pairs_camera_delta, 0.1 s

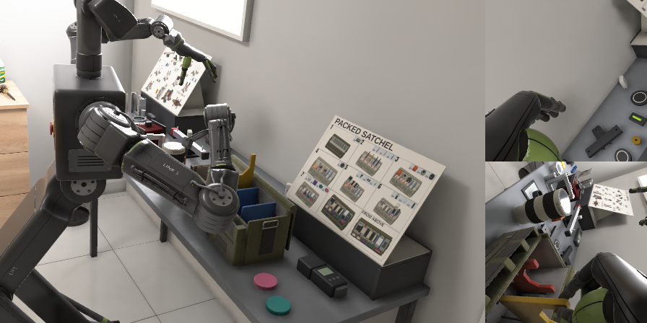R -54 -9 1515, 36 73 58, -45 -41 79, 0, tips 15 37 124, 16 55 125, 7 45 62, -10 43 56, -22 42 51. L -161 -288 1812, 5 91 42, -98 11 -14, 96, tips 15 12 123, 21 -106 124, 4 -106 125, -13 -107 122, -28 -104 102. Base. Camera 814, 12 -92 -38

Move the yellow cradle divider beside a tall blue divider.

R: position x=-2 y=+17 z=+7 thumb thumb_x=+4 thumb_y=+29 thumb_z=-14 index index_x=+6 index_y=-28 index_z=-15 middle middle_x=+0 middle_y=+0 middle_z=+0 ring ring_x=+0 ring_y=+0 ring_z=+0 little little_x=+0 little_y=+0 little_z=+0 | L: position x=+0 y=+0 z=+0 thumb thumb_x=+0 thumb_y=+0 thumb_z=+0
